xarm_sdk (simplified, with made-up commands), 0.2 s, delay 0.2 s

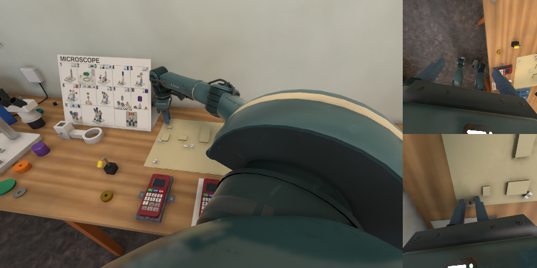R 544 -500 803, -1 0 -100, -54 84 0, 23. L 471 96 1120, 0 0 -100, 0 -100 0, 110. Base. Head -57 43. Camera 75 -69 1285, 40 -61 -68, -84 -55 0
right.set_servo_cartesian([544.1, -500.3, 803.2, 179.9, -0.3, -147.3])
right.set_gripper_position(177)
left.set_servo_cartesian([471.1, 96.3, 1119.7, -180.0, 0.0, 0.0])
left.set_gripper_position(850)
base.move(0.0, 0.0, 0.0)
head.move(-56.9, 43.0)

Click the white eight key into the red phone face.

right.set_servo_cartesian([544.1, -500.3, 801.2, 179.9, -0.3, -147.3])
right.set_gripper_position(56)
left.set_servo_cartesian([471.0, 96.3, 1119.8, -180.0, 0.0, 0.0])
base.move(-0.1, 0.2, 0.0)
head.move(-56.8, 43.0)
